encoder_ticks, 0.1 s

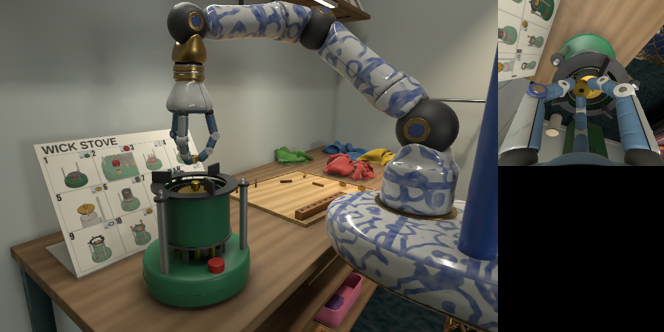R joints 8 49 79 91 -49 81 -104, 430 307 253, 0 1 -100, -100 0 0, 21, tips 0 -18 146, 17 10 146, -16 9 147. Torso joints 574. Base. Camera -51 717 394, 60 -76 -25, -78 -63 1
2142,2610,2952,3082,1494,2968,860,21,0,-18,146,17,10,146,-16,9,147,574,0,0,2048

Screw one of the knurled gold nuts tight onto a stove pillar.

2045,2617,2943,3028,1494,2996,837,6,0,-9,142,5,3,140,-4,1,141,574,0,0,2048
